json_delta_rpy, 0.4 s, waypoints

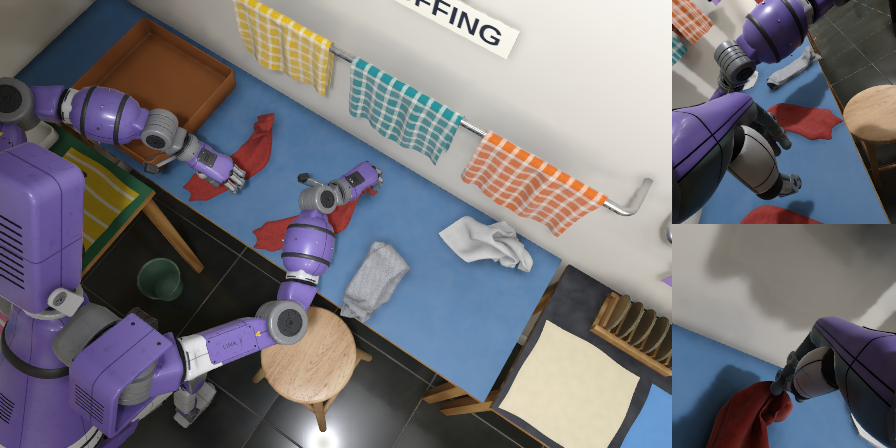R 769 -284 837, 38 -12 -91, 87 -28 40, 0, tips 10 53 121, 20 40 121, 4 56 128, -13 47 122. L 522 -16 908, 7 -7 -100, -24 97 -9, 32, tips 15 -23 124, 21 -70 125, 4 -70 125, -13 -71 122. Base. Camera 209 -551 2126, 30 19 -93, 57 -82 1

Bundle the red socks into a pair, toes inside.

{"right": {"position": {"x": 0.0, "y": 0.2, "z": -0.1}, "thumb": {"thumb_x": 8.6, "thumb_y": 27.3, "thumb_z": -16.0}, "index": {"index_x": -2.2, "index_y": -12.1, "index_z": -7.1}, "middle": {"middle_x": 0.6, "middle_y": -16.2, "middle_z": -8.7}, "ring": {"ring_x": 0.0, "ring_y": -0.1, "ring_z": 0.0}}, "left": {"position": {"x": -27.9, "y": -18.6, "z": -5.2}, "rotation": {"roll": -0.5, "pitch": 2.4, "yaw": 1.3}, "grip": 0.33, "thumb": {"thumb_x": 0.1, "thumb_y": 0.0, "thumb_z": 0.0}, "index": {"index_x": 0.0, "index_y": -0.1, "index_z": 0.0}, "middle": {"middle_x": 0.0, "middle_y": -0.1, "middle_z": 0.0}, "ring": {"ring_x": 0.0, "ring_y": -0.1, "ring_z": 0.0}}, "base": {"forward": -0.2, "left": 0.0, "turn_left": 0.0}}
